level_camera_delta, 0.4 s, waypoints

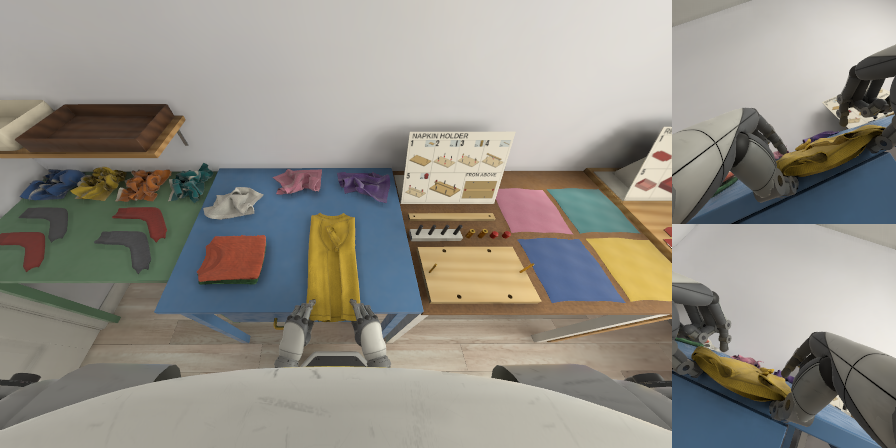R 52 731 194, -32 54 78, 0 -82 57, 24, tips 14 22 134, 16 79 135, 7 47 80, -11 44 71. L -72 731 195, 30 55 78, 0 82 -57, 23, tips 14 -23 134, 16 -77 135, 7 -47 80, -11 -43 71. Base. Head 0 54. Camera 1529, 0 81 59, 100 0 0

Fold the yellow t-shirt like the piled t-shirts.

R501500498500500500494t501503500i500497500m500501500r500499500 L500500498500500500493t500497500i500502500m499500500r500500499 B500500500
